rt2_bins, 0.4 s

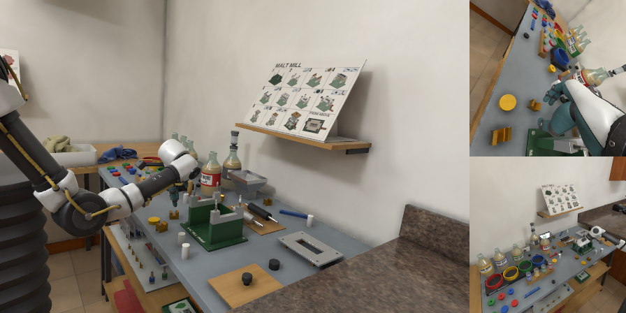R 541 -107 83, 14 -6 -99, 59 81 4, 36, tips 15 21 124, 23 72 125, 6 72 125, -10 41 65, -22 39 60. Base. Camera -79 -877 471, 75 62 -22, 65 -76 8

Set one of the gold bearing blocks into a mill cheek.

0 135 143 114 124 133 137 159 128 128 128 128 128 128 128 128 128 128 128 128 128 128 128 128 128 128
